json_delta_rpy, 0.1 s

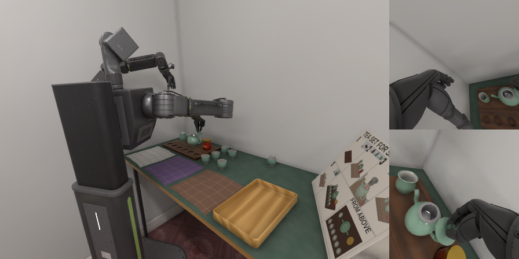R 580 -190 138, -1 0 -100, 98 -17 -1, 7, tips 13 28 105, 20 47 106, 5 49 105, -9 36 47, -18 35 43. L 568 -17 439, 0 0 -100, -100 0 0, 81, tips 13 10 103, 18 -89 104, 3 -90 105, -11 -90 102, -24 -88 86. Base. Camera -581 -550 483, 91 31 -27, 30 -95 -6

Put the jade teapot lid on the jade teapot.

{"right": {"position": {"x": 7.1, "y": 10.9, "z": -0.2}, "rotation": {"roll": 0.5, "pitch": 0.2, "yaw": 1.2}, "grip": 0.00}, "left": {"position": {"x": 0.1, "y": 0.3, "z": 0.0}}}
